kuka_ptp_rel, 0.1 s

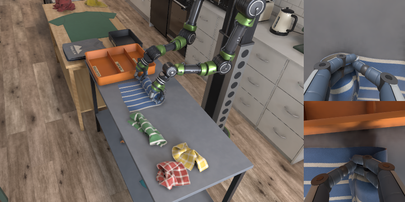R joints -20 9 86 -25 -60 -160, 565 -117 46, 0 -21 -98, -100 -1 0, 0, tips 0 -5 141, 12 5 144, -12 6 144. L joints -10 5 91 -9 -57 -166, 563 148 45, 0 0 -100, 100 2 0, 0, tips 0 4 141, 12 -5 144, -12 -7 144. Torso joints 737. Base. Camera 1146 1202 1083, -35 -67 -65, -91 42 5

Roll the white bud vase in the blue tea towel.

R: PTP_REL {A1 -0.01, A2 0.11, A3 -0.83, A4 -0.19, A5 0.64, A6 0.37}
L: PTP_REL {A1 -0.01, A2 -0.01, A3 -0.64, A4 -0.08, A5 0.64, A6 0.14}
